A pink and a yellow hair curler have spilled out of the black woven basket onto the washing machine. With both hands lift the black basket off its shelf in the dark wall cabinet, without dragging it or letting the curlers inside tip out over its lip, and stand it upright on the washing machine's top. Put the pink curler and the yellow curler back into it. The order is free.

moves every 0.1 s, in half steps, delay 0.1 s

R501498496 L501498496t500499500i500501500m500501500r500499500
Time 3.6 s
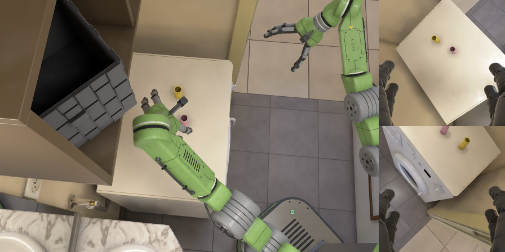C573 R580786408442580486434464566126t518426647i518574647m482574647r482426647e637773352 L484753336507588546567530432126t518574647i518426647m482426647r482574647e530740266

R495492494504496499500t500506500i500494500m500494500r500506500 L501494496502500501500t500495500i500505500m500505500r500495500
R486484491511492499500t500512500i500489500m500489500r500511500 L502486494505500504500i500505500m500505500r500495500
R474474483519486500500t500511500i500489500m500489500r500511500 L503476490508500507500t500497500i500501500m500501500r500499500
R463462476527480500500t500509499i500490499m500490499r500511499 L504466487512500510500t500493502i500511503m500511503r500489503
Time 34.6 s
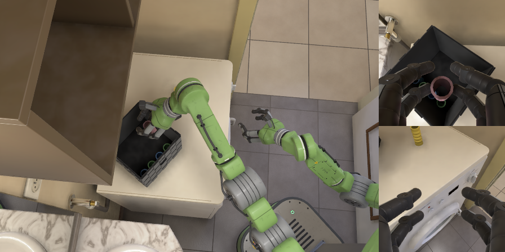C573 R555826355445564554571500571055t518464647i518535647m482536647r482464646e647829293 L463784337441580492502511599021t518519646i518482647m482479647r482521647e540768286

L478504470498492499500m500511496
L490502484
Lm500512496r500487496
hold
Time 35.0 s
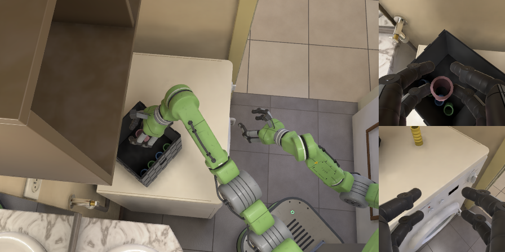C573 R555826355445564554571500571055t518464647i518535647m482536647r482464646e647829293 L459785332442581488497512599021t518519646i518482647m482480647r482521647e537769284

hold
Lm500513496r500486496
L503500499
L501512498
L497526497502500501500r500485495
L490544497m500514496
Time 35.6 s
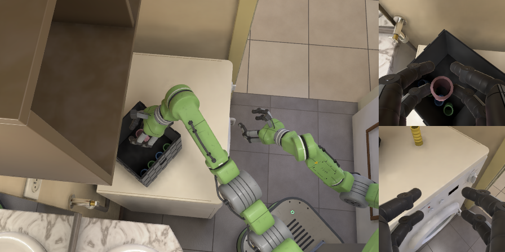C573 R555826355445564554571500571055t518464647i518535647m482536647r482464646e647829293 L459786332442581488497512599021t518519646i518482647m482480647r482521647e537770284

L489558496
L487572496502500501500
L484576497m500515495r500484494
L484576497
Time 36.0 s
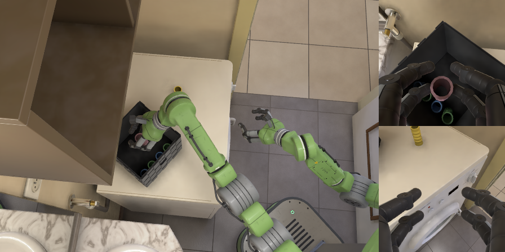C573 R555826356445564554571500571055t518464647i518535647m482536647r482464646e647829293 L456798332442581489497511599021t518519646i518482647m482480647r482520647e536779283

L487572496
L489566496m500516495r500484494
L489560496r500483494
L489554496m500516494
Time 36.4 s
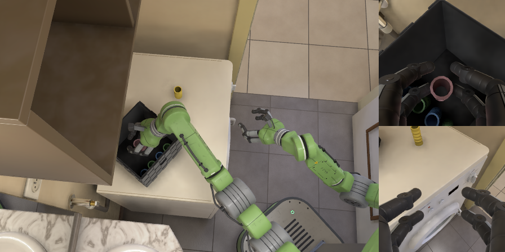C573 R555826356445564554571500571055t518464647i518535647m482536647r482464646e647829293 L452814331442581489497511599021t518519646i518482647m482480647r482520647e535788281

L491550495m500517494
L493544496
L492538498r500482494
L494532498r500482493
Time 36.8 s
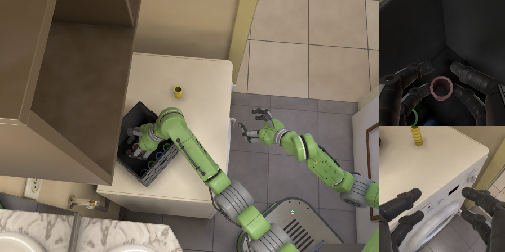C573 R555826355445564554571500571055t518464647i518535647m482536647r482464646e647829293 L450825331442581489497511599021t518519646i518482647m482480647r482520647e535794280

L497526497m500518493
L497522497
L499518497r500481493
L501510498m500519493
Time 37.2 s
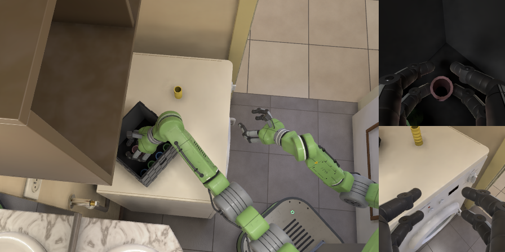C573 R555826356445564554571500571055t518464647i518535647m482536647r482464646e647829293 L448832330442581489497511599021t518519646i518482647m482480647r482520647e534796279

hold
hold
Lt500506500i500493500m500513494r500487494
Lt500511500i500488500m500506495r500494495
